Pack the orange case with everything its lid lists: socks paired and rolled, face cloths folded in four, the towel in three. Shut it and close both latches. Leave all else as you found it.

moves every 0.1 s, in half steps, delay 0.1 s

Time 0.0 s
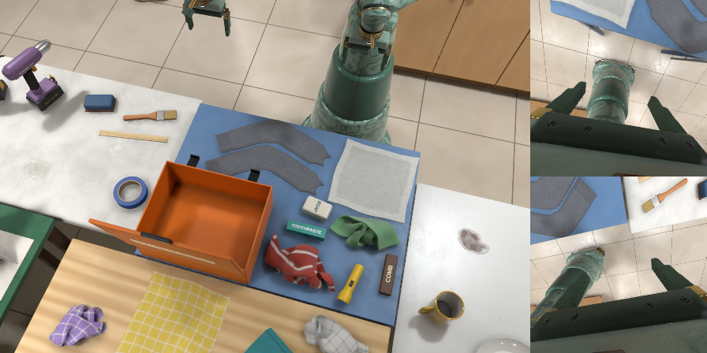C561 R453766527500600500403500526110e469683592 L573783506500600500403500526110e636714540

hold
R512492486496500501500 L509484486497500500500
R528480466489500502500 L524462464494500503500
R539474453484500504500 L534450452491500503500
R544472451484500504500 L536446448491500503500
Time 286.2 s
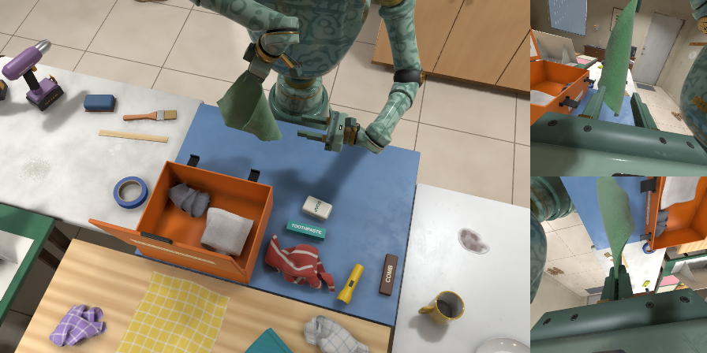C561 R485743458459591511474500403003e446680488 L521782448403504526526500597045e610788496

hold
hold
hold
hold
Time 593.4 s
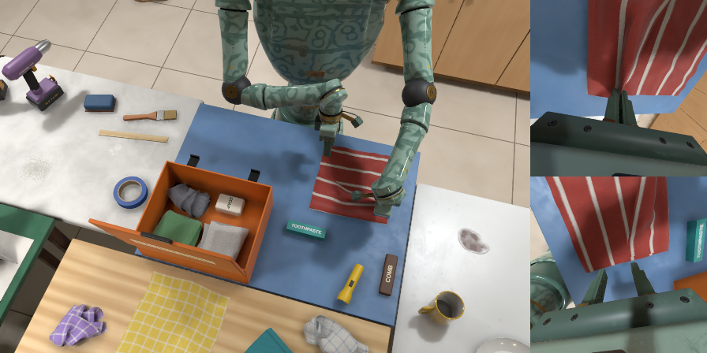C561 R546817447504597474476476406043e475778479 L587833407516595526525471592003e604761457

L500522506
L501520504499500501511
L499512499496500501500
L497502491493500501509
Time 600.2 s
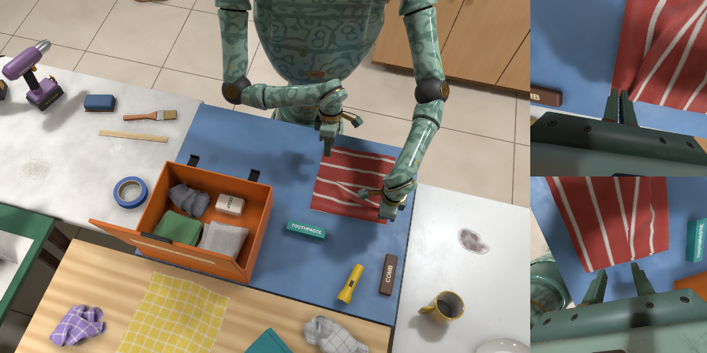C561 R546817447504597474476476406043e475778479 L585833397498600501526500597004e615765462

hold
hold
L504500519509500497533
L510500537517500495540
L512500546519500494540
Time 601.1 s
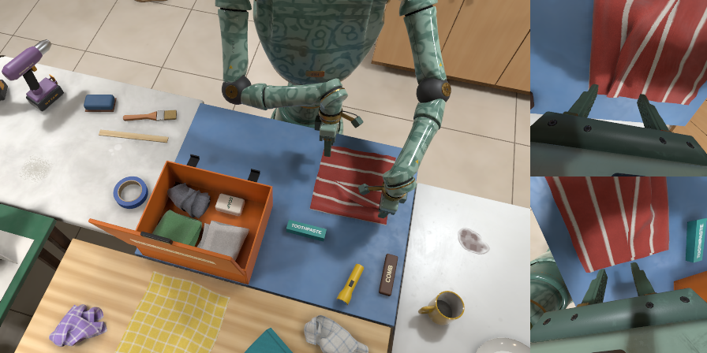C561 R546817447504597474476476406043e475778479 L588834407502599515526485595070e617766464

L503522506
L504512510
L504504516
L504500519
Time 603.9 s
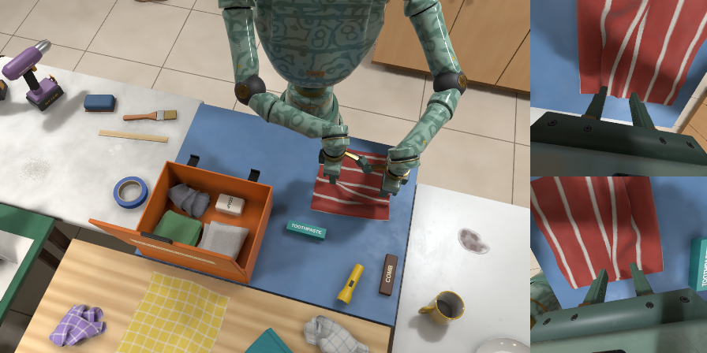C561 R550824427510599498474500403040e486770471 L587826417494600507526494596040e632768473

hold
hold
hold
B503499500
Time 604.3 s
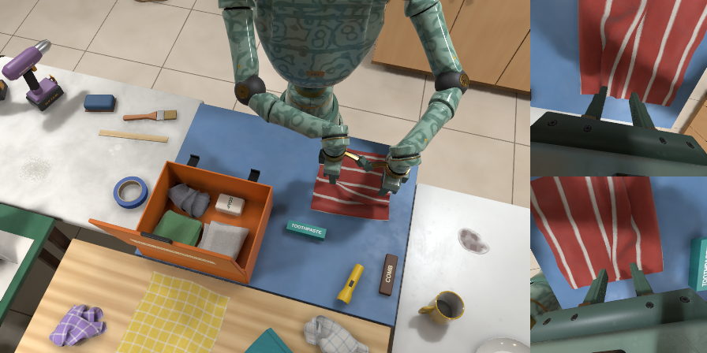C561 R550824427510599498474500403040e485770471 L586825418493599507526495596040e632768473

B508497500
B513495500
B518494500
B521493500
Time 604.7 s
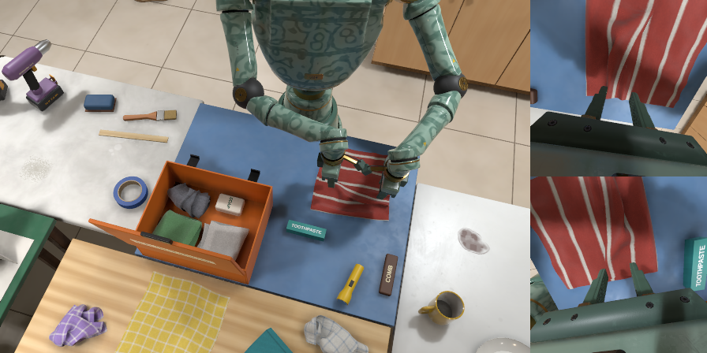C561 R548824423510599497474500403040e484770468 L585825414493599507526495596040e631768470

B523492500
B522492500
B521492500
B518493500
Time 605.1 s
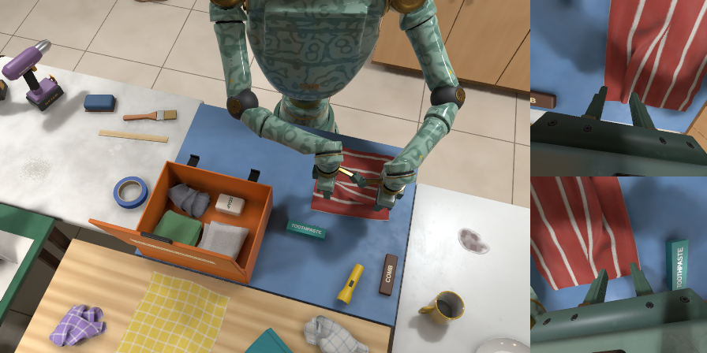C561 R544824413510599498474500403040e480770458 L580825404493599508526495596040e627768460

B514495500
B508497500
hold
hold
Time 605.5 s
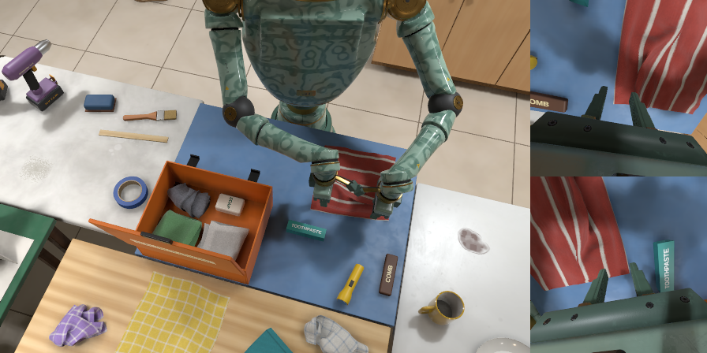C561 R542824408510599498474500403040e477770452 L578825398493599508526494596040e624768454

hold
hold
R500504500 L500504500500500500497
R500526500504500502500 L501524504500496497500
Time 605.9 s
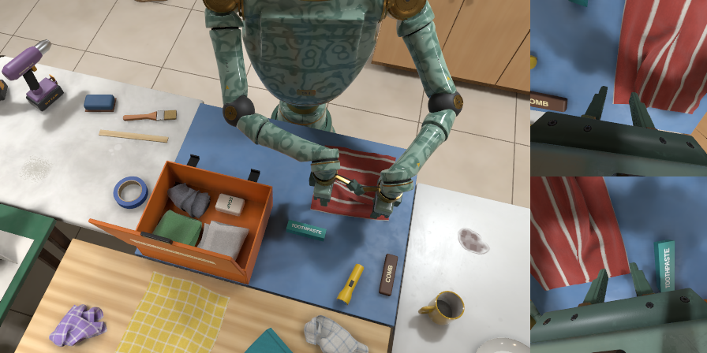C561 R542824408510599498474500403040e477770452 L578825399493599507526495596040e624768454

R500550500508500503497 L503546509502490496500
R500560497510500505500 L504556510502488496500
R502556496510500505500 L504554510500490494500
R500538497 L503538506500494497500
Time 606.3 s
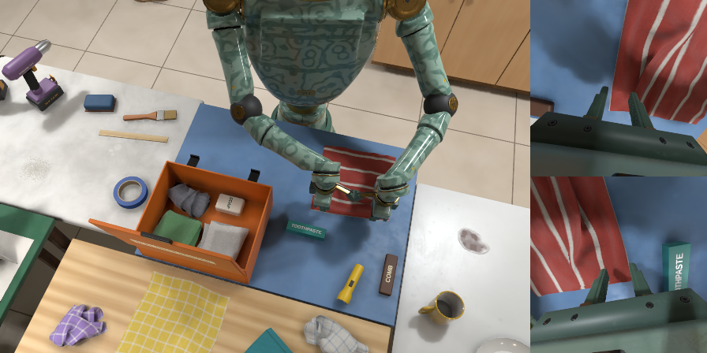C561 R542835408507600504474506404037e483770453 L579835401496600508519493598037e622771456

R499522501 L501522501500498500497
R499516501 L499514501499500501497
R500512500 L499512501499500499500
R500506500 L500508500
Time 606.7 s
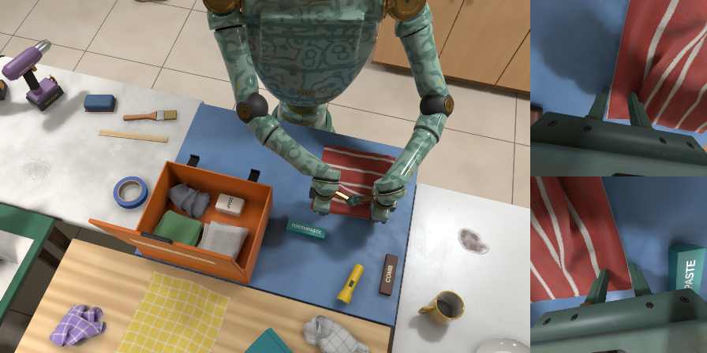C561 R542840408507600506474507404037e487769454 L579841401496600508517493598034e620773457

hold
hold
R500504497500500500491 L499502496500500500494
R499504493501500499484 L499502493501500501487
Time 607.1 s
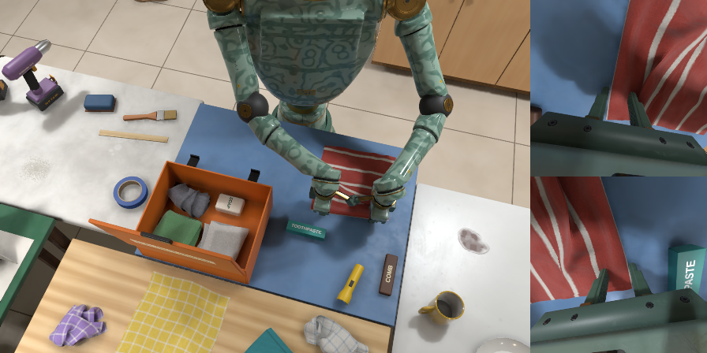C561 R542840407507600505474506404032e488769454 L579841401496600508517493598027e620773457

R497504491501500499500 L499502490
R496502493500500500490 L499502490500500500490
R495502491500500500490 L499502490499500499490
R496502493500500500497 L499502493500500500497
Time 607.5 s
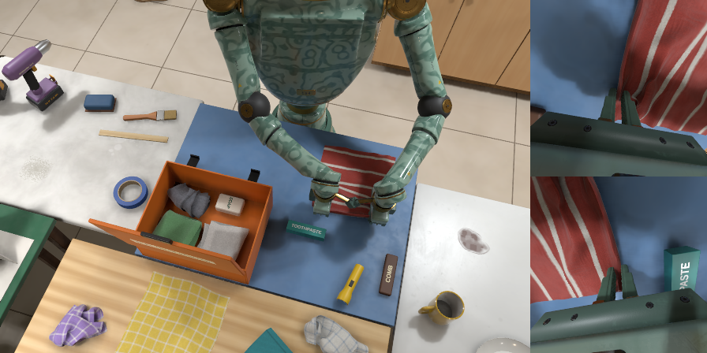C561 R542840406507600505475507404011e489768453 L579841399496600508517493598011e618773456

R496502493 L499502493
R496502493500500500495 L500500494500500500495
R497502494 L500502494
R497502497
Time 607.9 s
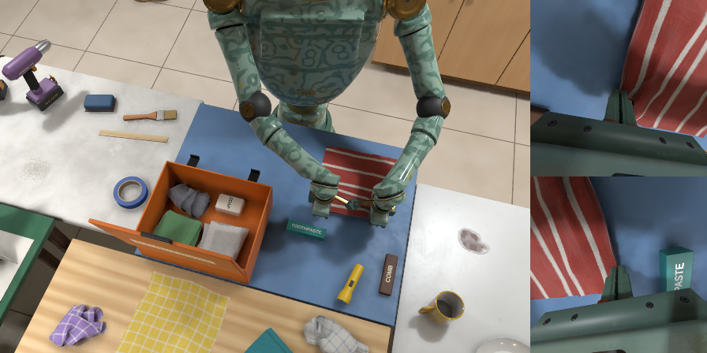C561 R541840404507600505475507404002e490767452 L578841398496600508517493598002e617773454

L500500497
R499502499
hold
hold
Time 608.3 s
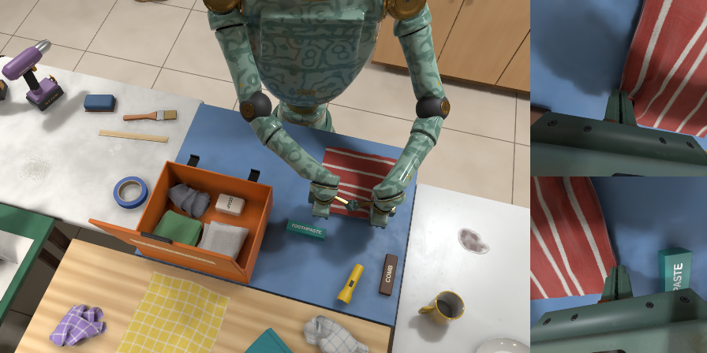C561 R541840404507600505475507403002e490766452 L578841397496600508517492598002e617772454

R500486503 L503484503499504501500
R500472506 L503468506500510503500
R501464507500500497500 L501460507501512501500
R500462508 L501460507501510501500
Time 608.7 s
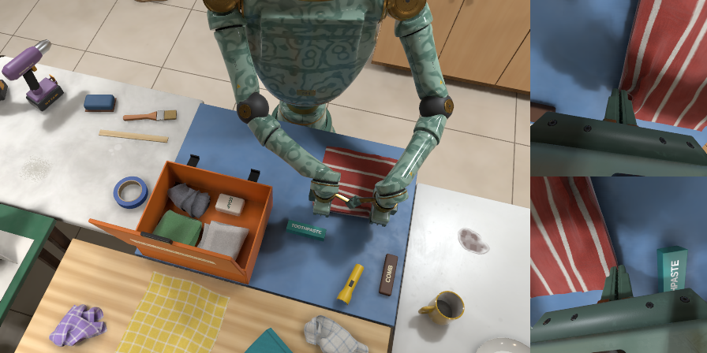C561 R541836404507600505475507403002e488767452 L579837398495600508522493597002e619772454

R502462511499500499500 L501460507499506501500
R504464513 L504462510
R504464516499500501500 L504464513
R502464514 L502464511499500501500
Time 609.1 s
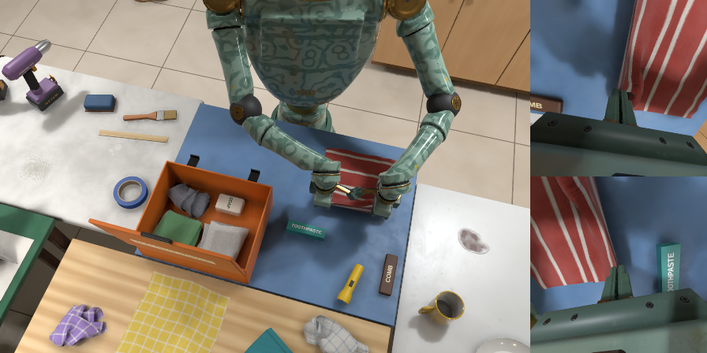C561 R542828407509600504475506403002e483768452 L579828400495600507525494597002e623769455

R504464516499500501500 L502464511
R504462516 L502464511
R504464516499500501500 L502462511497500500500
R502464514499500501500 L502462511
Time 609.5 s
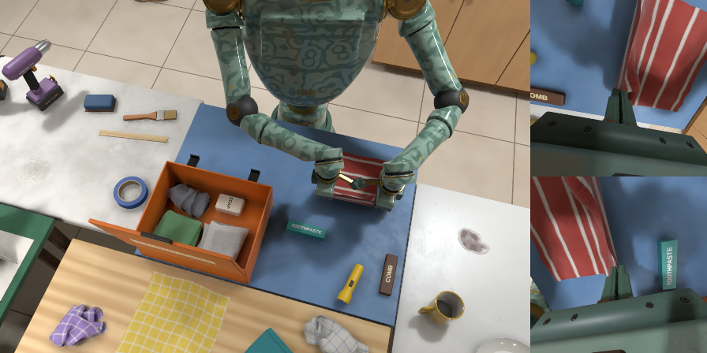C561 R543820410508600502475504403002e480769452 L580820402494600506525496597002e628766455

R502460514499498501500 L502460514
R499456514499498501500 L501458516499498501500
R498456515499498501500 L498456515
R499456514497496500500 L498456515499496501500
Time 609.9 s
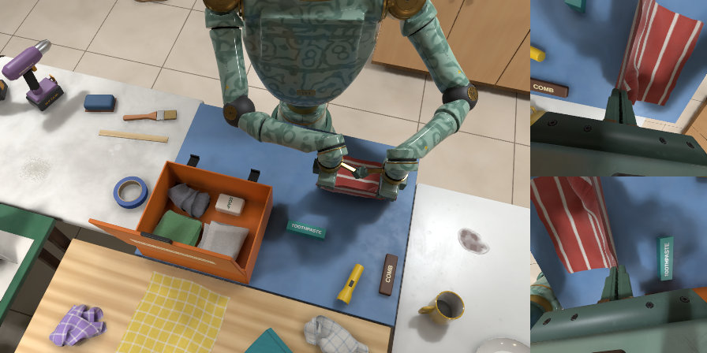C561 R543811413507600501475502403002e478767450 L580811405494600504524498597002e633762455

R499454514497496500500 L501454516
R499456514499496501500 L501454516497498500500e514482498
R499456514 L501456516497496500500
R499456514499496501500 L498456515
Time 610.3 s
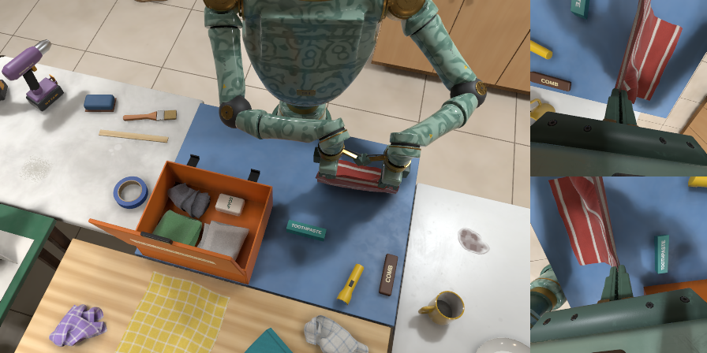C561 R543801416507600499478500402002e476764448 L580801408493600502522500598002e637758455

R496454507 L495456510500496500500
R492454500499496501500 L490454504499496501500
R489456497497496500500 L490454501497496500500
R489456497497496500500 L491456503497496500500
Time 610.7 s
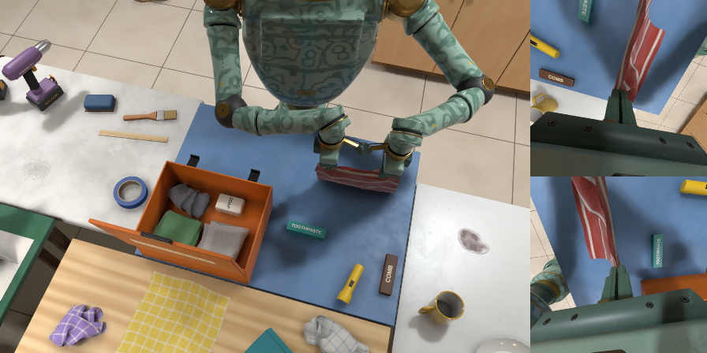C561 R542791417507600497481499402002e474758443 L579791410493600500519501598002e639752453

R489454497499496501500 L491454503496496501500
R489454497499496501500 L490454501
R489456497497496500500 L489456502499498501500
R489456497497496500500e492470488 L489456502497496500500
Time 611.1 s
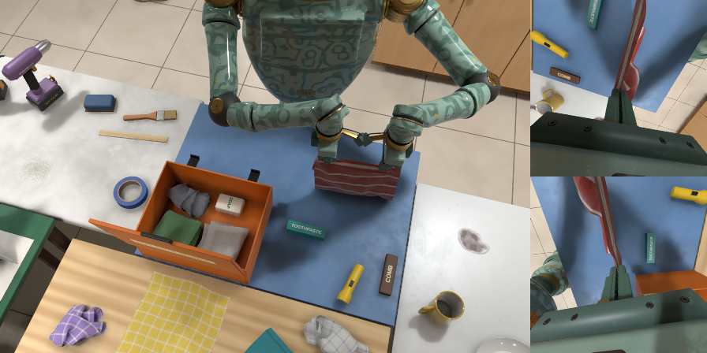C561 R539781416507600496484497401002e470750439 L577781410493600498516504599002e640745450

R490454498496496501500e493468490 L490454501497496500500
R490454498e492464488 L491454503497496500500
R489456497499496501500 L491454503496496501500
R489460497497496500500 L490458501
